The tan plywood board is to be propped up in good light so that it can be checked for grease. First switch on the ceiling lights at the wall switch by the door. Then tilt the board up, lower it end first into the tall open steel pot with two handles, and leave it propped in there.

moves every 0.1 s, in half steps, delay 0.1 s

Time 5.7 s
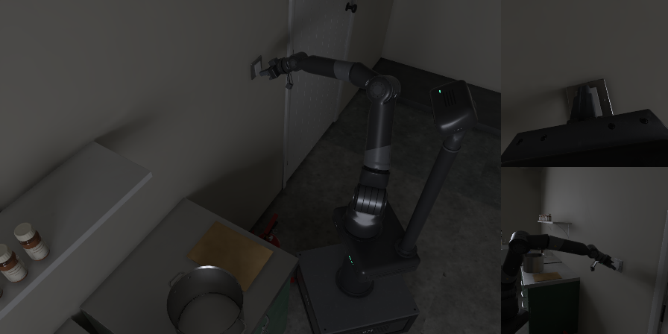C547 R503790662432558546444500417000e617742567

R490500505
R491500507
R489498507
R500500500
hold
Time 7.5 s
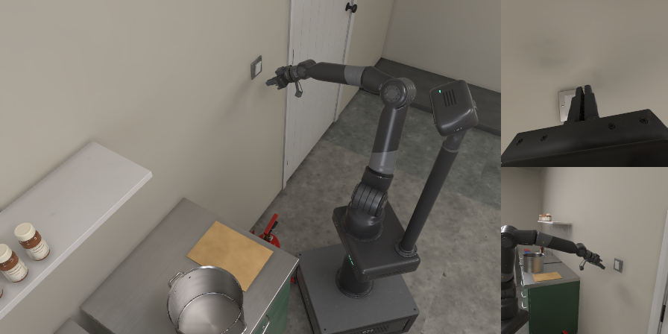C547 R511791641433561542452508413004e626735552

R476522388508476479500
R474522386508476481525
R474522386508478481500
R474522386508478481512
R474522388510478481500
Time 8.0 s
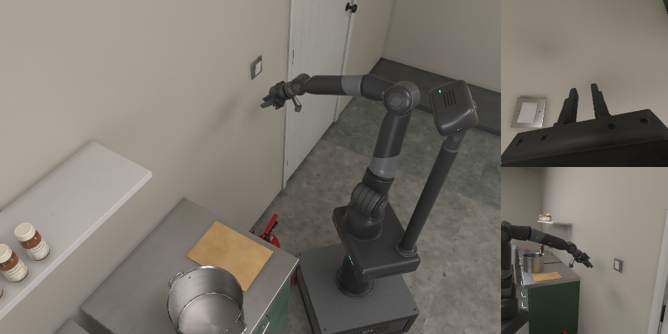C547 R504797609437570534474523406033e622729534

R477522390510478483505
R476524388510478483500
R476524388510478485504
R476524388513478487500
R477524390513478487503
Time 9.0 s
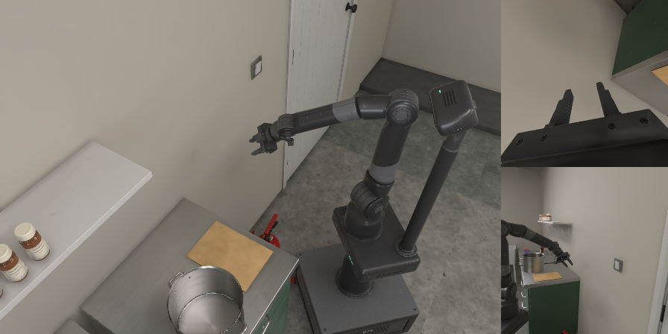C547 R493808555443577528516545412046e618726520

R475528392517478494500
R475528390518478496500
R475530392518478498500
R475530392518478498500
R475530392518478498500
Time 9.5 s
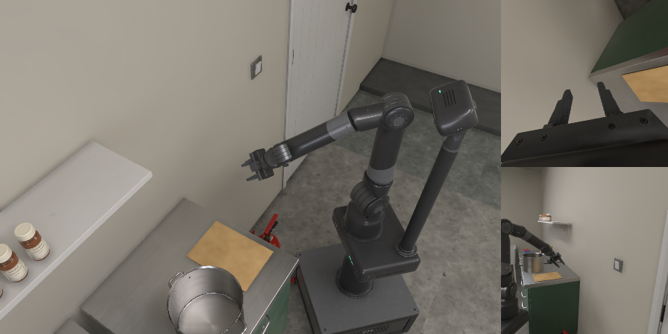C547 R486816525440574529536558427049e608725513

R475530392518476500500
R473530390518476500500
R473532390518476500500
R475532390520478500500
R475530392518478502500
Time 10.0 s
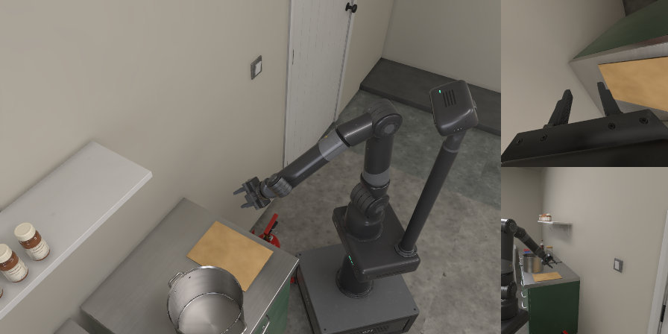C547 R479824497434570529549568446049e595726504

R475530392518478502500
R475540396518478500500
R478552400518478498500e441522434
R482570419516480498500
R486586441514482499500
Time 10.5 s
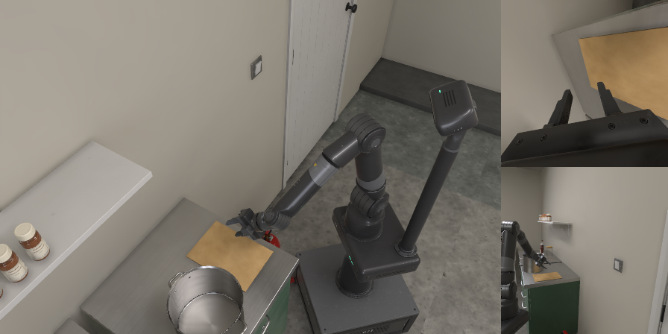C547 R473835471429565527557575468049e580731489

R491586469510488499500
R496572484506492499500
R500546496
R502522500
hold
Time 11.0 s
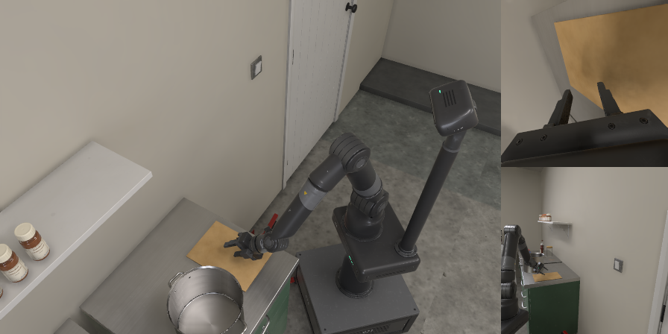C547 R471852465428564526560577478049e570736480

R500498502500500498500
hold
hold
R500500500
R500502500
R500506498
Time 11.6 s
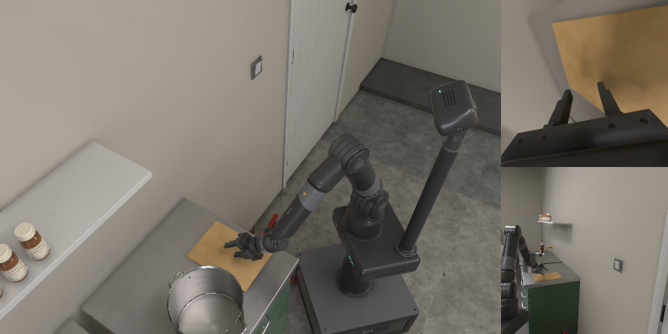C547 R472852465428565526561576478049e570737480

R500508498
R498508496
R498508498
R500508498
R500508500
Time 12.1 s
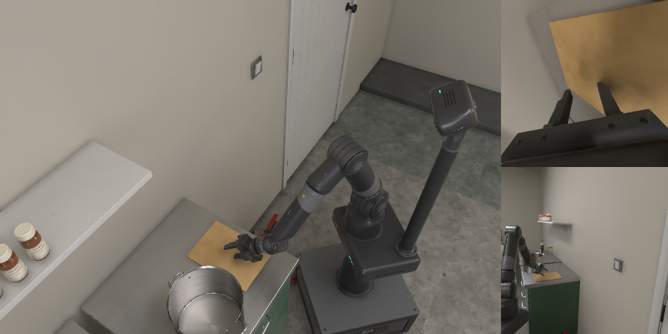C547 R471854465428564526561576478049e569737478

R500508500
R500510500
R500500500
R500498500500500500503
hold
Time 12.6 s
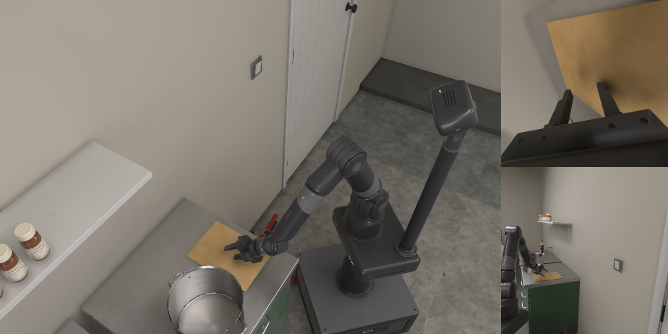C547 R471855465428564526561576478049e568738478

hold
hold
hold
R504502498
R510504495
R528506481
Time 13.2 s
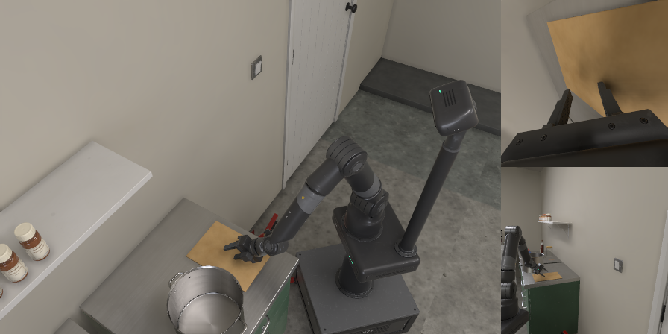C547 R471855464428564526560577478050e568738478

R547504469
R564504455
R573504450
R579506446
R579504448
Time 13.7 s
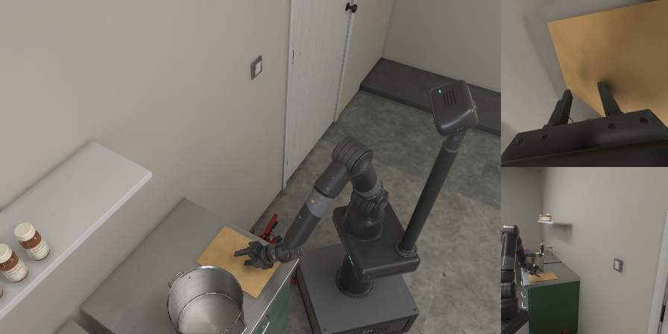C547 R485855455427564526560577478049e575736476

R579504448
R577506448
R568506455
R553506464
R532506479
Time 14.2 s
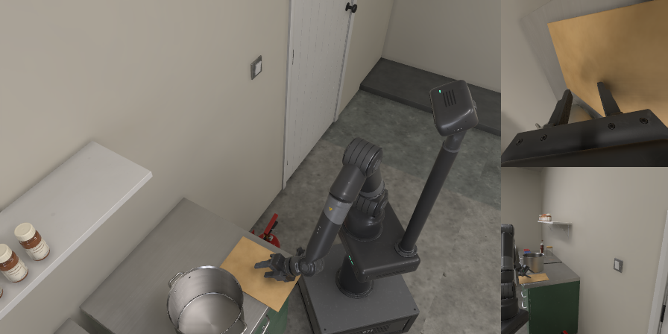C547 R503855444427563526560577478049e580735473

hold
hold
hold
R519486490503498506500
R540468480506496516500
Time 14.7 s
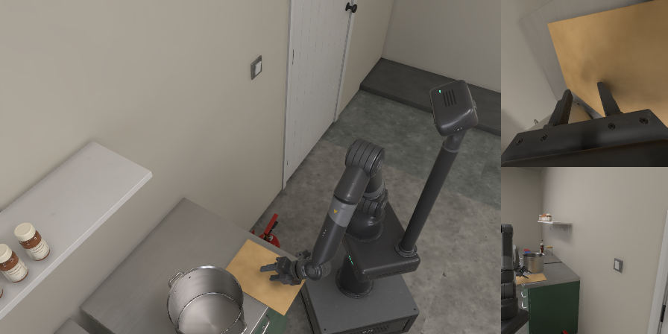C547 R506854442426562526559578479051e582735473

R563468467509498527500
R576484460511500533500
R587496451512500537500
R589498451512500537500
R587502451514500537500
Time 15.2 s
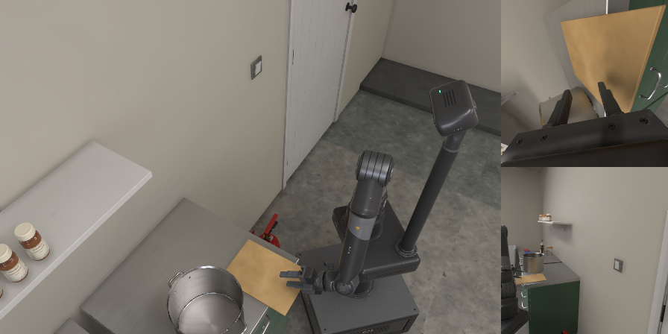C547 R523850432413540529538592487051e587737464

R580508456514502537500
R557532468514502537500
R532556483512500535500
R510564495511500527500
R500552500506500519500
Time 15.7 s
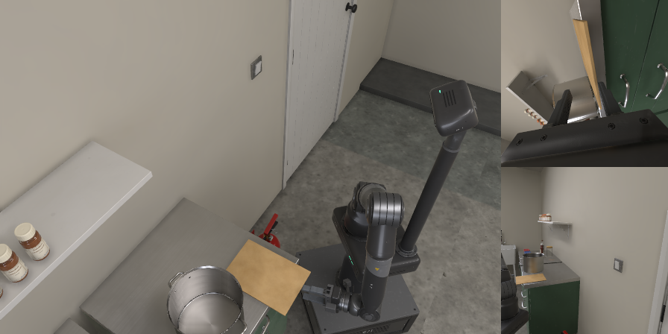C547 R538857424406507532507600498051e592754438

R496530500503500512500
R500512500
hold
hold
R481500506500500500491
R461500514500500500482
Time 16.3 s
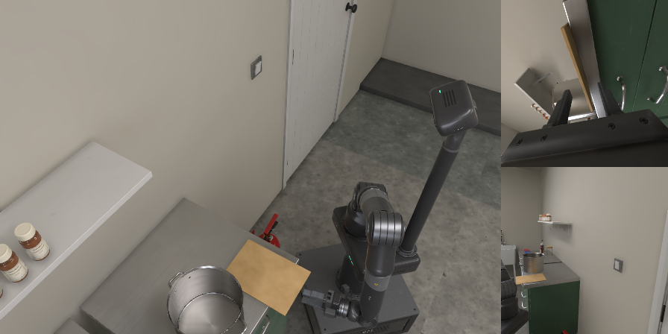C547 R537862424405500532500600500051e592765428

R448500519
R448498517500500498477
R451498515
R461500512500500500500
R479500508
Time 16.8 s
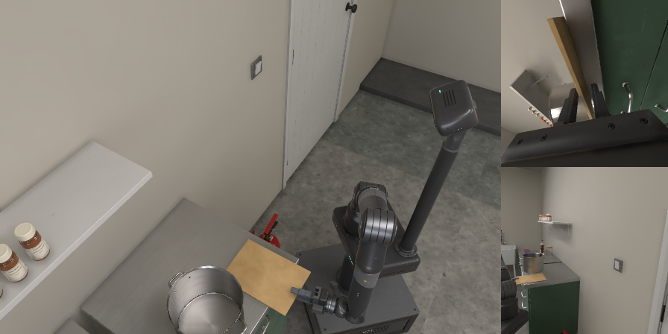C547 R526862428405500532500600500026e586764430

hold
hold
R500500500500500500474
hold
hold
hold
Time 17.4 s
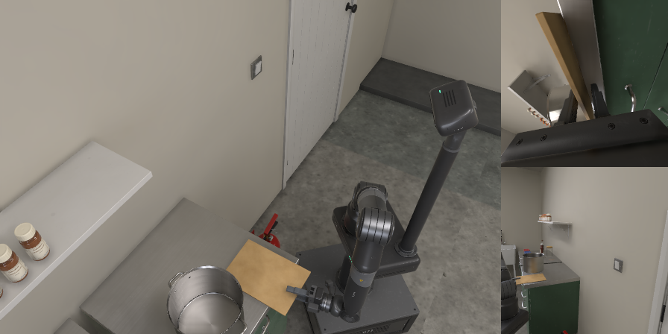C547 R523862429405500532500600500025e585764430

hold
hold
hold
hold
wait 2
R500474500497500494500
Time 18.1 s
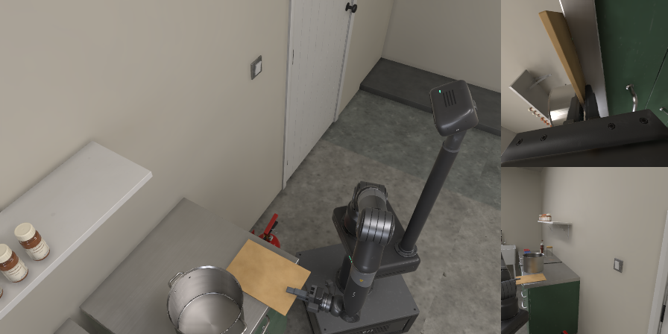C547 R523862429405499532499600500006e585764430

R500442500495500490500
R500406500491500489500
R498392502491502487500
R500384502488504485500
R500384502488504485500
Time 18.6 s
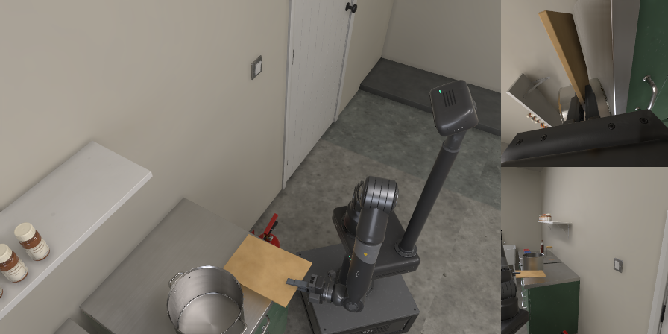C547 R523841429407514533512599492006e590743453

R500384502488504485500
R500384504488504485500
R500384502488504485500
R500386502486504485500
R500386502486504483500
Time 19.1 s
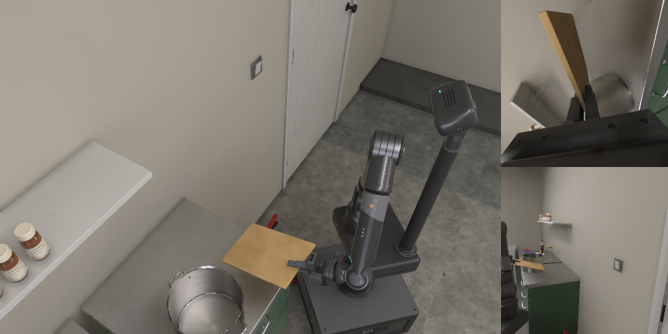C547 R523812430412532534527594480006e599728483

R500386504488506483500
R500386504488504485500
R502386502488504485500
R500386502486504483500
R496388498488502483500
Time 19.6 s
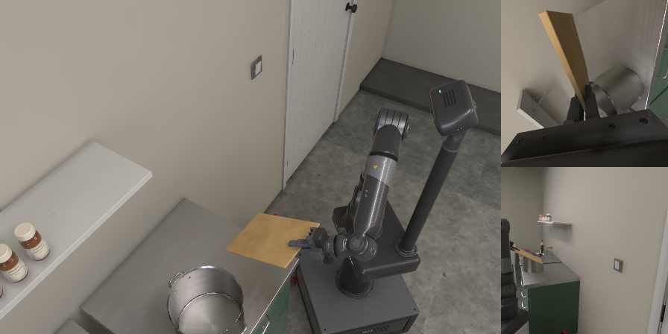C547 R524784430420551533541585467006e605725501

R483392492488494481500
R470402485490484479500
R456424478492476479500
R447450471494470481500
R440474468496466482500
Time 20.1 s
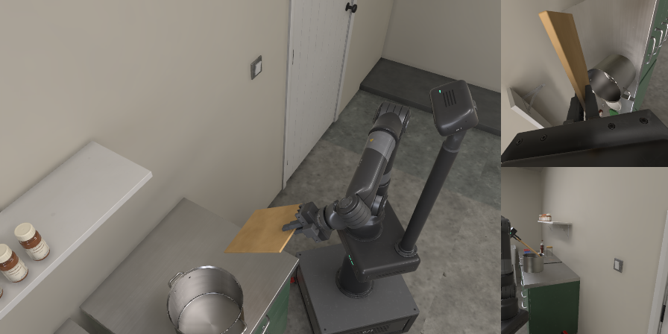C547 R517763426428567518559573466006e606725505

R440484468498464484500
R442488468498464484500
R442490468498464484500
R443490470498464484500
R443490470498464484500
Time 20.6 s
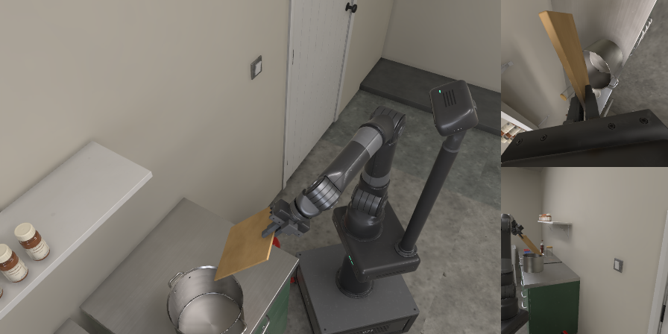C547 R501759417440579493580559489006e600726498

R443488470498464484500
R442488468496464484500
R443488470496464484500
R445488472498464484500
R445490472498464484500e426530447
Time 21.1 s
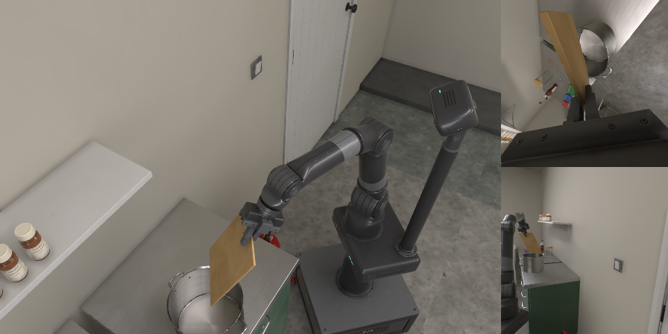C547 R486756409459587474588546514006e585730487

R447490473497466486500
R458490478497472488500
R469492487499480492500
R483496492500488496500
hold
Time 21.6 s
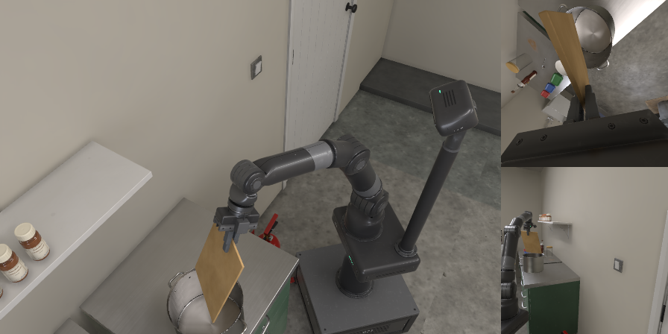C547 R477754404475590465587537533006e569738478

hold
hold
R505512487
R508530477502502502500
R500558478
R489576489
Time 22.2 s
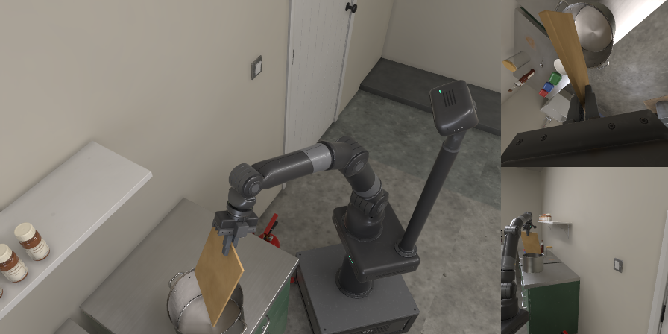C547 R477757402474590465587537533006e569737478

R481592494
R483596492
R481598492
R481598492
R481598494
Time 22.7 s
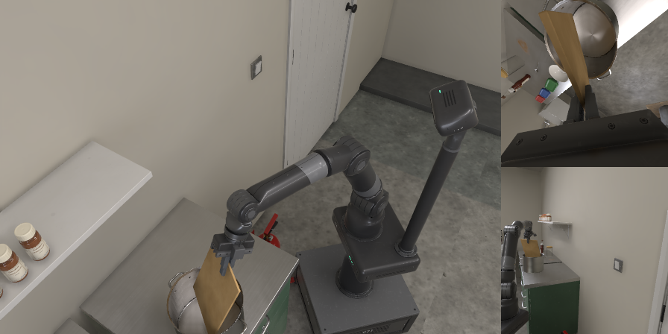C547 R473783399474590466587538533006e569737477

R481594494
R485578495
R487560495e490510485
R494532499
hold
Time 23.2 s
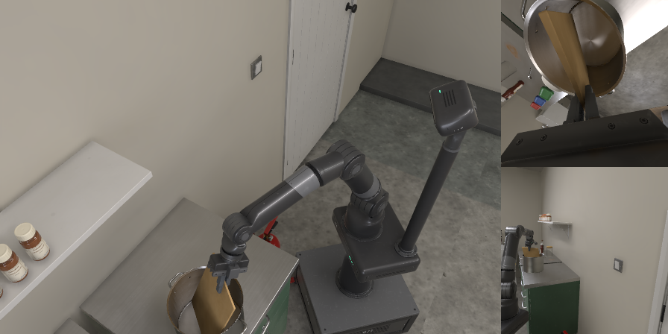C547 R469802398474590466587537533006e566740475

hold
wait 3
R500500500
R500506500
R500510500
R500510500
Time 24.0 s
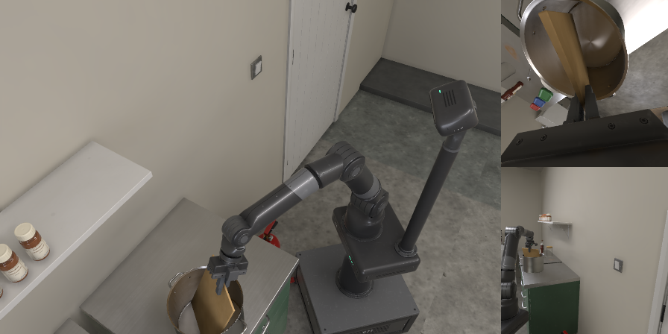C547 R469805398474590466587537533006e566740475

R500508500
R500510500
R500510500
R502510500
R500498500
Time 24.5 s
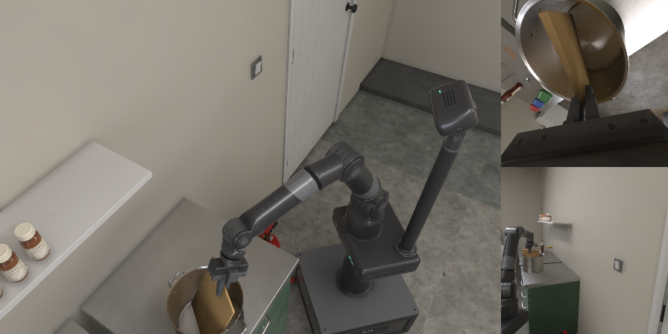C547 R469807398474590466587538533006e566740475

hold
hold
hold
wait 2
R508502501496500502500
R514504503497500506500
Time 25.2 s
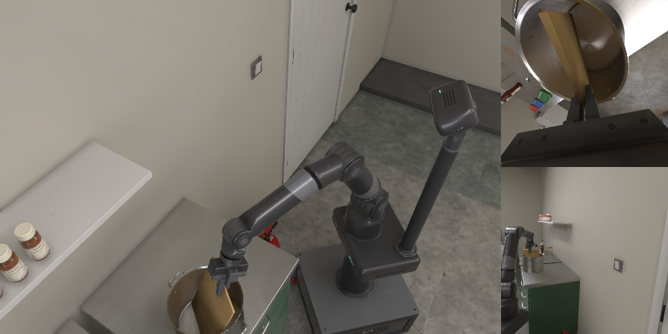C547 R469807398474590466587537533006e566740475

R519506504495498509500
R517506504497498506540
R510504503498498502540
R506500499500500500540
R502500498500498500540
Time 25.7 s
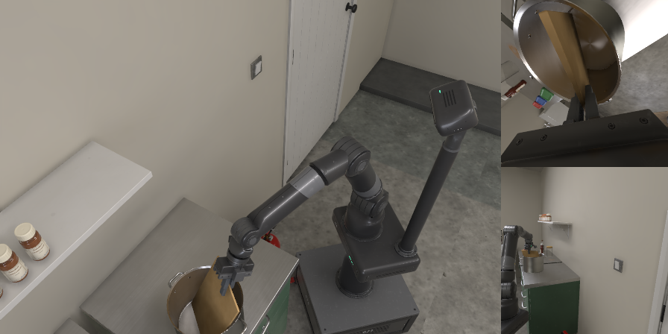C547 R472808399469588464584543532008e571737477

hold
hold
hold
hold
R502496502
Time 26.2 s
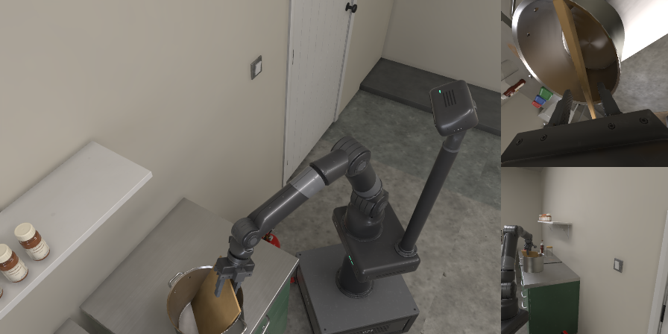C547 R472808399469588464584543533048e570737477

R509476507
R520450514500500500521
R532426517
R538412516500500500539
R542408514
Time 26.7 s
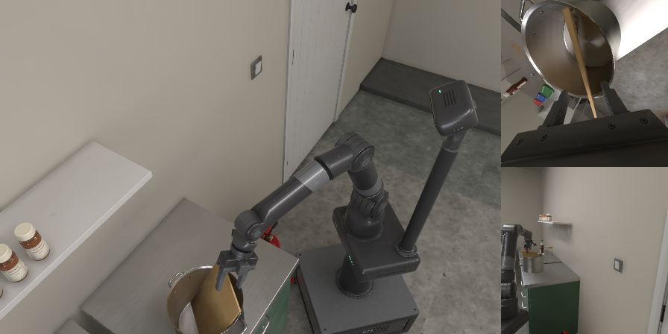C547 R477798402469588464584543532071e577733482

R541412510500500498535
R535430506
R525448505500500500500
R512472503
hold
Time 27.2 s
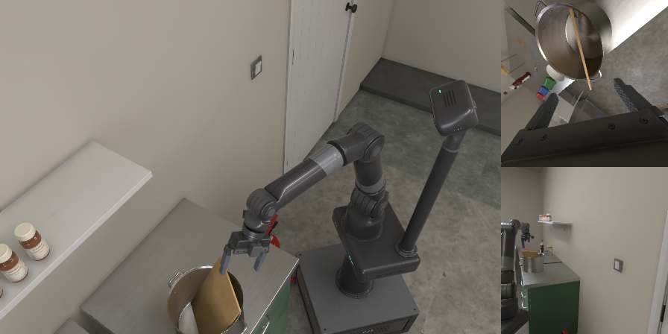C547 R485779404469588463584543532110e583730487

hold
hold
hold
hold
hold
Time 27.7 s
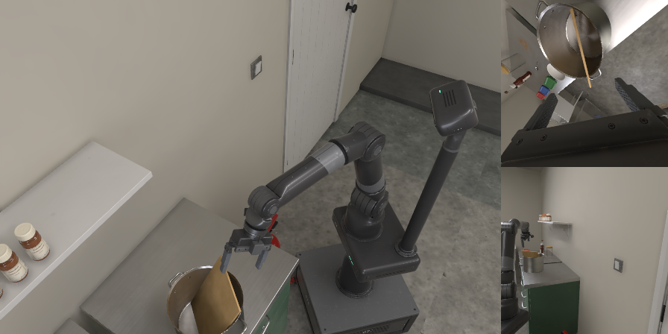C547 R485779404469588464584543532110e583730487

hold
hold
hold
hold
hold
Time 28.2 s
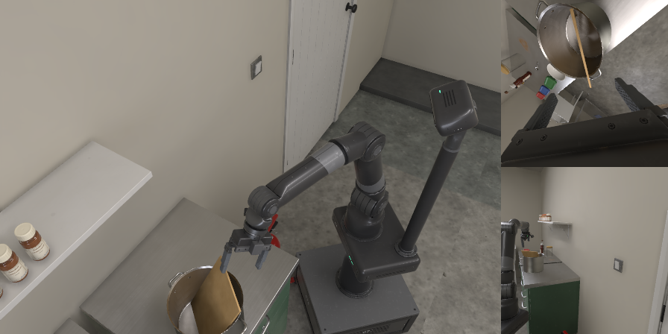C547 R485779404469588464584543532110e583730487

done
